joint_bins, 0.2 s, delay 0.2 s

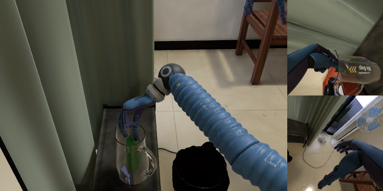R joints 110 20 -90 114 -121 92 -87, 668 109 827, 0 0 -100, 100 0 0, 116, tips 15 -27 139, 23 111 142, 6 111 142, -11 111 137. L joints 45 49 -28 87 4 -90 51, 784 673 554, -18 38 -91, -70 -69 -16, 6, tips 17 -28 144, 15 -64 142, 6 -34 74, -9 -34 63. Torso joints 167. Camera 296 1076 1206, 57 -54 -61, -70 -71 -2

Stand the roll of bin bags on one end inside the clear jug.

128 128 128 128 128 128 128 255 128 128 128 128 128 128 128 128 128 128 128 128 128 128 128 128 128 127 128 19 128 128 128 128 129 128 128 128 128 128 128 129 128
